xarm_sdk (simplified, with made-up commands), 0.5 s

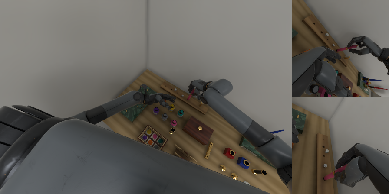R 582 -127 111, 3 -3 -100, 80 59 1, 7, tips 17 34 123, 25 58 124, 6 57 125, -14 43 56. L 441 -13 143, -18 -98 0, -81 14 57, 96, tips 17 13 122, 29 -106 123, 6 -107 124, -13 -40 67. Base. Head 20 60. Camera 113 23 729, 47 17 -87, 34 -94 0
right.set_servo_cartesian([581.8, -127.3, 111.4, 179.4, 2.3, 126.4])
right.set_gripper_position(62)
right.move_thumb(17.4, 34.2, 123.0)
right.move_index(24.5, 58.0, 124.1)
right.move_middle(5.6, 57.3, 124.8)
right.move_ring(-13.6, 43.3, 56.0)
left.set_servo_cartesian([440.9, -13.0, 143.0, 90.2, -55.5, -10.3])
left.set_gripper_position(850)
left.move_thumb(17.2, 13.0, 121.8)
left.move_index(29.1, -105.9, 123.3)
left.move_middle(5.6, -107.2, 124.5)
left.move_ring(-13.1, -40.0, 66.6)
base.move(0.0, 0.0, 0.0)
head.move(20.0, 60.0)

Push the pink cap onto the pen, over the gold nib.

right.set_servo_cartesian([570.2, -123.2, 174.1, 179.4, 2.3, 133.0])
right.set_gripper_position(0)
right.move_thumb(18.3, 46.3, 119.2)
right.move_index(24.5, 53.0, 123.1)
right.move_middle(5.6, 50.3, 121.8)
right.move_ring(-13.5, 43.3, 55.9)
left.set_servo_cartesian([439.9, -12.2, 143.7, 91.7, -78.7, -11.8])
left.set_gripper_position(590)
left.move_thumb(17.2, -2.9, 123.1)
left.move_index(26.7, -80.9, 124.7)
left.move_middle(5.6, -85.9, 124.5)
left.move_ring(-13.2, -39.9, 66.7)
head.move(19.9, 59.9)
